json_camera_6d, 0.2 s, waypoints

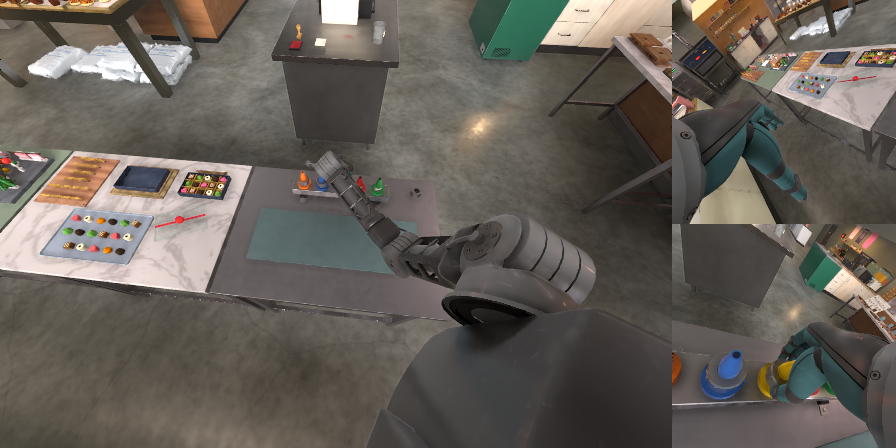R 19 -176 926, -1 47 88, 53 -75 40, 38, tips 15 20 124, 24 72 125, 6 73 125, -10 42 56. L -487 285 280, 0 47 88, 86 44 -24, 96, tips 15 12 123, 21 -106 124, 4 -106 125, -12 -107 122. Base. Head -60 62. Camera 819, 0 -47 -88
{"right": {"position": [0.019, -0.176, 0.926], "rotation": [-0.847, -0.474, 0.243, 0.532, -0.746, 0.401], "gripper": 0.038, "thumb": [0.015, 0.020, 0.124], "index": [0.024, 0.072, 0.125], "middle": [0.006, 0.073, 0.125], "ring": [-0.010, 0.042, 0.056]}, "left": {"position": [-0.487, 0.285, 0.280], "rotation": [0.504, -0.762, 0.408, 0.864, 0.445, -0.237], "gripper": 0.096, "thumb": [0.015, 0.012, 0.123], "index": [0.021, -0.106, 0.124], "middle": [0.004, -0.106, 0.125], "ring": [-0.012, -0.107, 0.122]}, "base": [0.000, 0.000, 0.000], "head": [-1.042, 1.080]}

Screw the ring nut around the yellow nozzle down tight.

{"right": {"position": [0.021, -0.176, 0.926], "rotation": [-0.506, -0.762, 0.404, 0.863, -0.448, 0.235], "gripper": 0.024, "thumb": [0.018, 0.046, 0.117], "index": [0.022, 0.060, 0.122], "middle": [0.006, 0.060, 0.121], "ring": [-0.010, 0.042, 0.056]}, "left": {"position": [-0.486, 0.285, 0.280], "rotation": [0.504, -0.762, 0.406, 0.864, 0.444, -0.238], "gripper": 0.096, "thumb": [0.015, 0.012, 0.123], "index": [0.021, -0.106, 0.124], "middle": [0.004, -0.106, 0.125], "ring": [-0.012, -0.107, 0.122]}, "base": [0.000, 0.000, 0.000], "head": [-1.041, 1.080]}
